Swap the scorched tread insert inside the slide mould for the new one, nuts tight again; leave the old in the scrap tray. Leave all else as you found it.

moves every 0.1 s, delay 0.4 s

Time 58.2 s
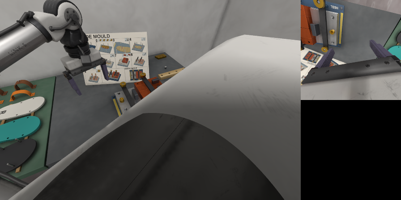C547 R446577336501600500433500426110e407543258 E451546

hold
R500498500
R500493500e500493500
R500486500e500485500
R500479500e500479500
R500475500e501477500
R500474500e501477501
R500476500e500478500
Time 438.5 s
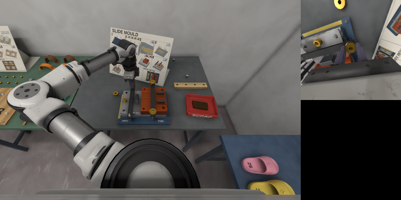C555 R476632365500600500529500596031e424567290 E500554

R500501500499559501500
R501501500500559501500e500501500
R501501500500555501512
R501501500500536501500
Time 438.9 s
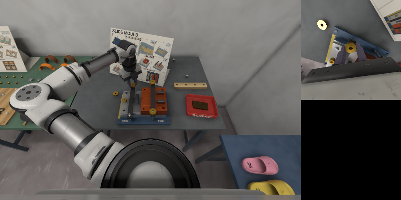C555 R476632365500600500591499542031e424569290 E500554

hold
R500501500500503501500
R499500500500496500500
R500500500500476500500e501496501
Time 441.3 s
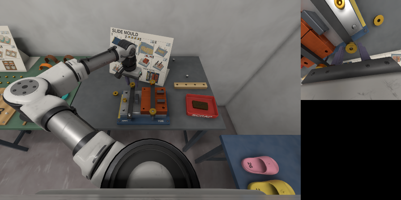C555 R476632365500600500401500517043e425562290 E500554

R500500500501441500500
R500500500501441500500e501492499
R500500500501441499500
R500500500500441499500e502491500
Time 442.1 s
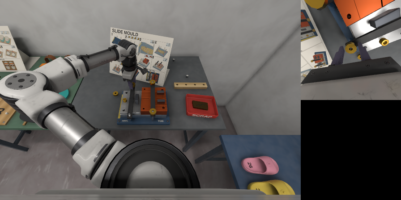C555 R476632365500600500496500400043e426557291 E500554

R500501500500500500466
hold
hold
hold
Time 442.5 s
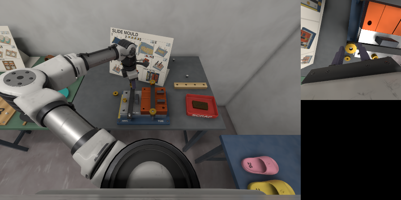C555 R476632365500600500537500407032e426556291 E500554

R500501499500524500500e499501499
R500501499500548500500
R500501500500558500500e498509500
R500501500500559501500
R500501500500559501500e499506500
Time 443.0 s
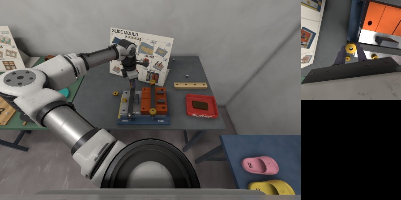C555 R476632365500600500526500403031e426556291 E500554

R500501500499559501500
R500501500499559501500e499505500
R500501501499559501500
R500501501499560501500e500507502
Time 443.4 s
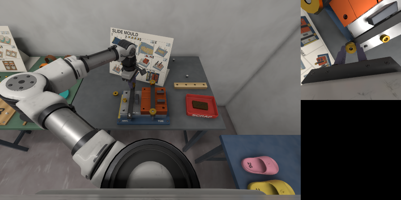C555 R476632365500600500446500416031e425560290 E500554

R501501501500559501500e500504501
R501501501500559501500
R501501501500559501500e500505501
R501501501500559501500
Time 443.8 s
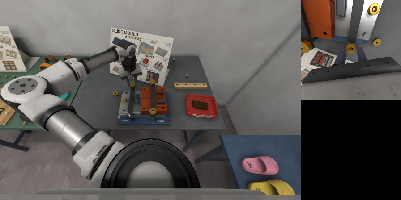C555 R476632365500600500401500485031e424563290 E500554

R501501501500559501500e501503502
R502501501500559501500
R502501501500559501500e501502502
R502501501500560501500
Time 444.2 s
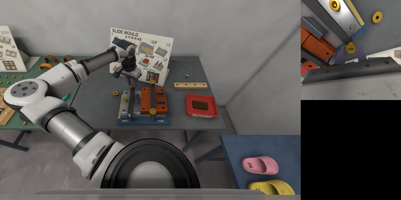C555 R476632365501600500423501564031e424565290 E500554

R502501500500560501500e501503502
R502501500500559501500
R502501500500559500500e501503502
R502501500500559500500
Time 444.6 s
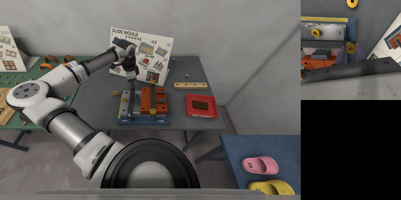C555 R476632365500600500497500600031e424566290 E500554

R502501499499559500500e501503502
R502501499499559500500
R502501499499559501500e500501500
R502501499499559501500
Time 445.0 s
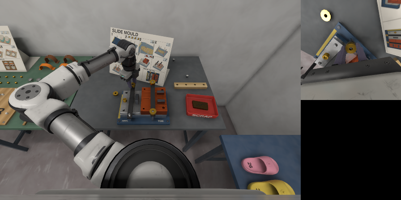C555 R476633365500600500573500569031e424568290 E500554

R501501499499556501512e501502502
R501501499499536501500
R501501499499514501500
hold
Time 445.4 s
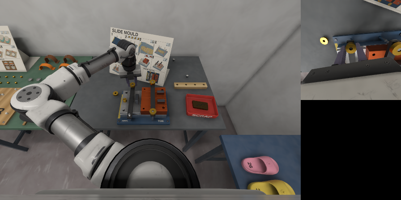C555 R476632365500600500600500491031e424569290 E500554

R500500500500496500500
R500500500500476500500e499497498
R500500500501455500500
R500499500501444500500e501496501
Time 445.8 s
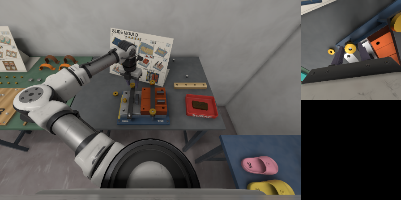C555 R476633365500600500592500460043e424570291 E500554

R500499500500442499500
R500500500500441499500e501496501
R500501500500441500500
R500500500500441500500e501496501
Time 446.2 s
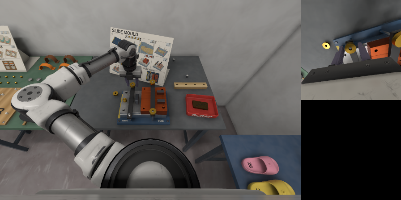C555 R476633365500600500599500512043e424569290 E500554

R500499500501441500500
R499500500501441500500e500494499
R500500500500441500500
R500500500500441500500e501496501
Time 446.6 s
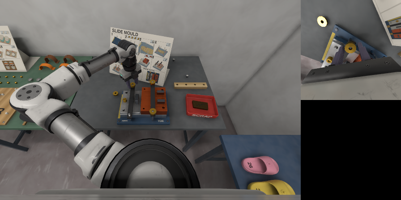C555 R476633365500600500557500582043e424568290 E500554

R501500500500441499500e501496501
R500500500501441499500
R499500500501441500500e500495499
R500500500500442500500
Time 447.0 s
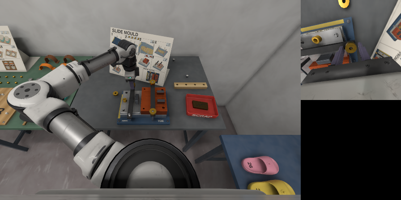C555 R476632365500600500476500597043e424566291 E500554

R500500500500442500500e501493500
R500500500500441499500
R500500500500441499500e501493500
R500500500500441500500
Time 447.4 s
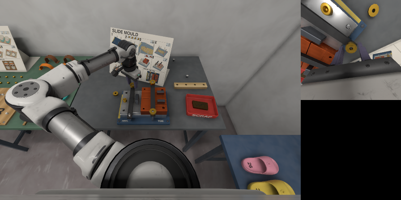C555 R476633365500600500412500547043e424564290 E500554

R500500500500441500500e501493500
R500500500501441500500
R500499500501441500500e501492499
R500500500501441500500
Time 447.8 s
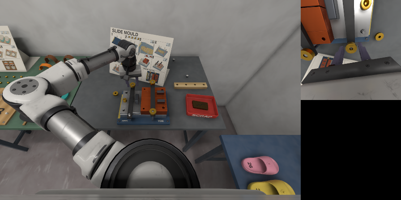C555 R476633365500600500406500465043e425562291 E500554

R500500500500441499500e501492499
R500500500500441499500
R500500500500445500460e502491500
R500500500501465500460
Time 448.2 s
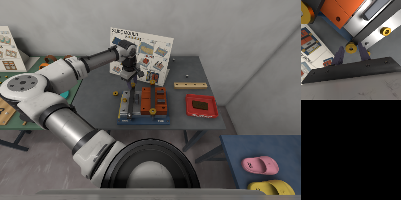C555 R476632365499600500465500406043e425559291 E500554

R500500500501486500460
hold
R500500500
R500500499499501500468
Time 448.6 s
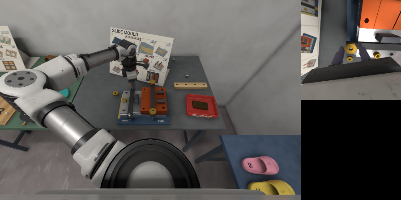C555 R476632365500600500535500406043e426556291 E500554

hold
hold
R500500500499523500500
R500500500499547500500e498505499
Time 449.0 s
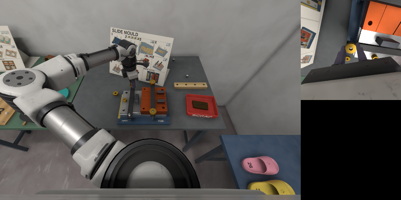C555 R476632365500600500537500407031e426556291 E500554

R500501500499558500500
R500501500499559500500
R500501500499559501500e499508501
R500501500499559501500
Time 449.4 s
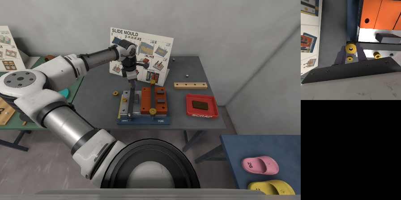C555 R476632365500600501506501400031e426558291 E500554

R500501500499559501500e500504501
R500501501499559501500
R500501501499559501500e500504501
R501500501499559501500
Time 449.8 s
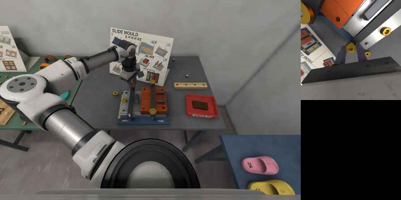C555 R476633365501600501429501430031e425561290 E500554

R501501501500559501500e501502502
R501501501500559501500
R501501501500559501500
R501501501500559501500e500504501
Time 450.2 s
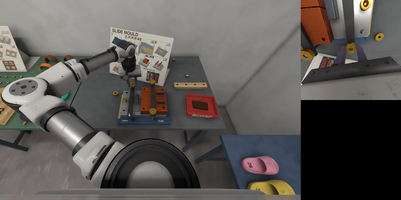C555 R476633365501600500400501506031e424564290 E500554

R502501501500559501500
R502501501501559501500e501502502
R502501500501559501500
R502501500500560501500e499503499
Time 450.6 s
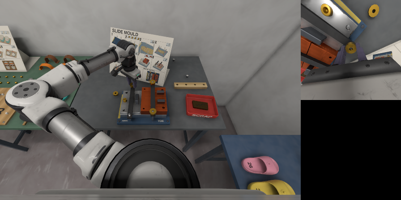C555 R476633365501600499438501579031e424566290 E500554

R502501500500560500500
R502501500500559500500e499503499
R502500500500559500500
R502501499500559500500e500501500
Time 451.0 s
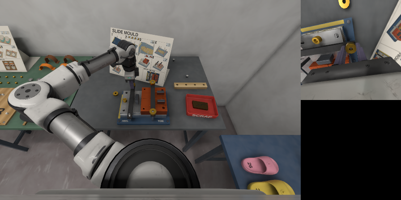C555 R476633365500600500518500598031e424567290 E500554

R502501499500559500500
R502501499500559501500
R502501499500559501500e500501500
R501500499499556501512
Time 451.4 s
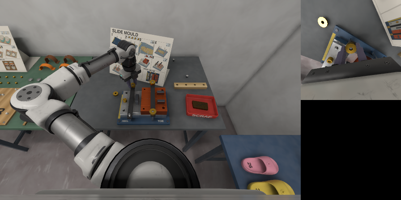C555 R476633365500600500586500552031e424568290 E500554

R501500499499536501500
R501500499500514501500
hold
hold
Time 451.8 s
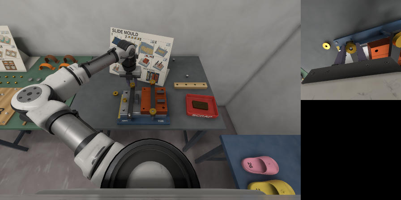C555 R476632365501600500596499472031e424569290 E500554

hold
R500501500500496500500
R500500500500477500500e500498500
R500500500500455500500
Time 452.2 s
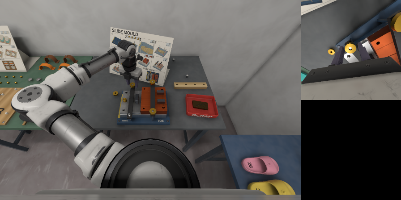C555 R476633365500600500592500460043e424569290 E500554

R500500500500443500500e501496501
R500501500500441499500
R500500500501441499500e501496501
R500499500501441500500
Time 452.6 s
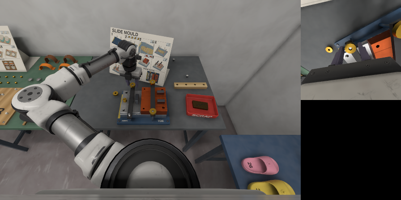C555 R476633365500600500600500491043e424569290 E500554

R500499500500442500500e501495501
R500500500500442499500
R500500500500441500500e500494499
R500500500500441500500
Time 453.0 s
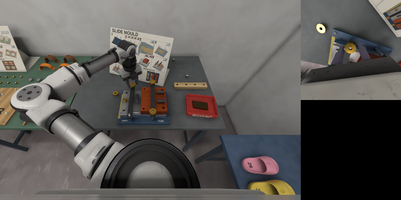C555 R476633365500600500573500569043e424568290 E500554

R500499500501441500500e501496501
R500500500501441500500e501496501
R500500500500441500500
R500501500500441499500e501497501
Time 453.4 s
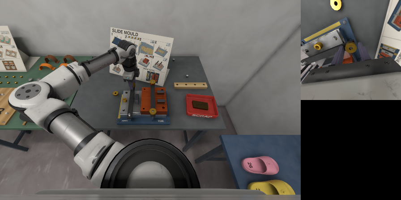C555 R476633365500600500497500600043e424566291 E500554

R500500500501441499500
R499500500501441500500e501493500
R500500500500441500500
R500500500500441499500e501493500
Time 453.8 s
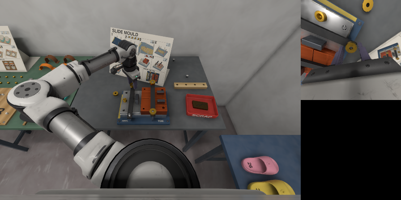C555 R476633365500600500423500564043e424565291 E500554

R500500500500442499500
R500499500500442500500e501493500
R500500500500441500500
R500500500501441500500e501491499
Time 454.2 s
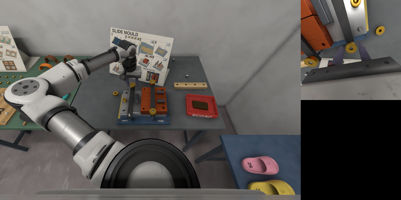C555 R476633365500600500401500485043e425563290 E500554

R500500500501441499500
R500499500501441499500e501492499
R500500500500441500500
R500500500500445500460e503492502
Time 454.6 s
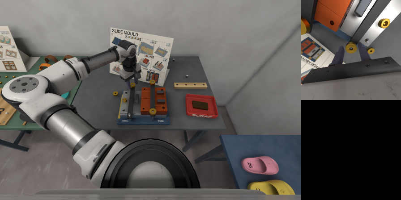C555 R476633365500600500446500416043e425561291 E500554

R500500500500465500460
R500500500500486500460
hold
hold
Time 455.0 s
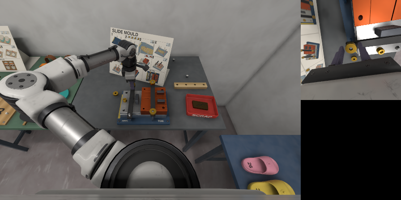C555 R476633365500600500525500403043e426558291 E500554

R500500500500500500468
hold
hold
R500500499500524500500
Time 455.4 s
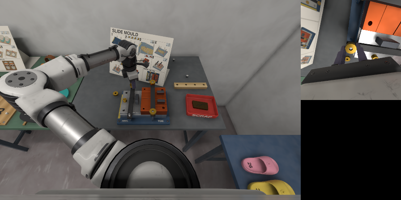C555 R476633365500600500537500407031e426557291 E500554

R500500499500548500500e498506499
R500500500500558500500
R500501500500559500500e499506500
R500501500499559500500
R500501500499559501500e499506500
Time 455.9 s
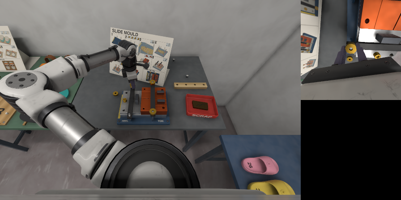C555 R476633365500600500505500400031e426558291 E500554

R500501501499559501500
R500501501499559501500e499505500
R500500501500559501500
R500500501500559501500e500503501
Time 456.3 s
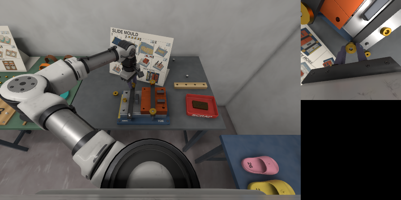C555 R476633365500600500429501430031e425561290 E500554

R501500501500559501500
R501500501500559501500e501503502
R501500501500559501500
R502500501500559501500e501502502
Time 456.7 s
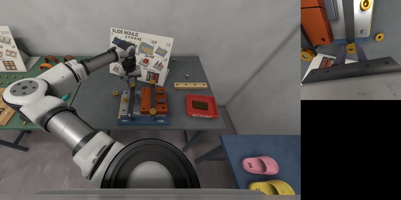C555 R476633364501600500400501506031e424564290 E500554

R502500501500559501500
R502501501500559501500e501502502
R502500501500559501500
R502501500500559501500e500501500
